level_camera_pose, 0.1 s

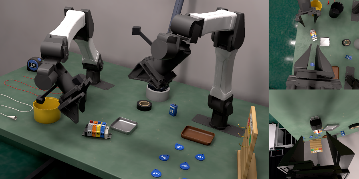R -140 659 1131, 66 74 -10, 15 0 99, 75. L 32 481 1097, -56 80 23, 53 13 84, 17. Camera 740, 3 44 90, 100 -8 0
R465665533566574490515500599075 L508620524444580523553513584017

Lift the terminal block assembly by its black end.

R467669533568573494509500600075
